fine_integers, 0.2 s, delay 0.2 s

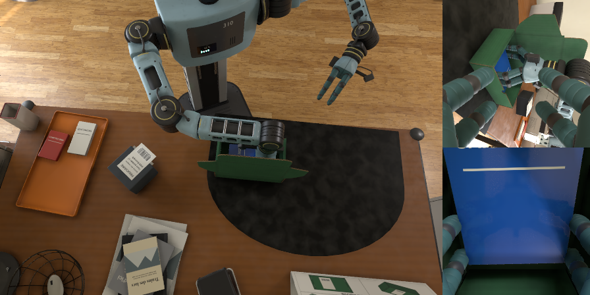R 519 19 41, 0 0 -100, -90 44 0, 94, tips 19 -56 132, 19 55 132, -19 55 131, -19 -55 132. L 436 261 190, 53 -76 -38, 22 -31 93, 39, tips 19 28 131, 19 -28 131, -19 -28 131, -19 28 131. Base. Camera 752 -207 980, -33 10 -94, 35 94 -2
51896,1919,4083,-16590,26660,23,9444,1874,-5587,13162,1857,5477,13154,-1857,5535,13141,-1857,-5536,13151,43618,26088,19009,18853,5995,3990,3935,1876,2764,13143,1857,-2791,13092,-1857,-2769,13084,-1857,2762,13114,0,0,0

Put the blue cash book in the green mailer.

51892,1902,2129,-16594,26664,8,7950,1875,-4224,13356,1857,3306,13331,-1857,3314,13326,-1857,-3350,13335,43608,26104,19009,18851,5994,3990,3937,1876,2794,13090,1857,-2785,13097,-1857,-2788,13062,-1857,2791,13120,7,-6,0
